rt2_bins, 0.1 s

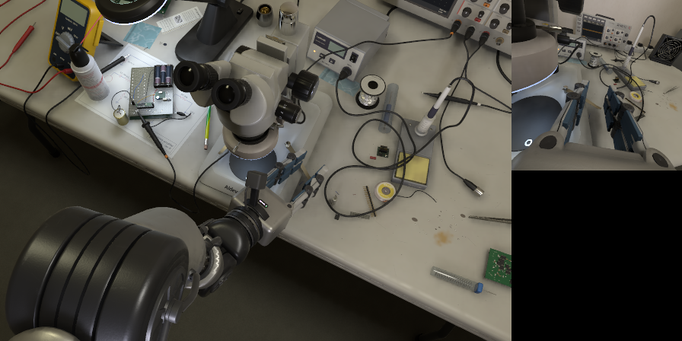R 707 14 56, 91 -24 -33, -25 -97 0, 37. Camera 375 -68 786, 37 20 -91, 46 -89 -1

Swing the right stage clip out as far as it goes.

0 121 127 133 128 128 128 178
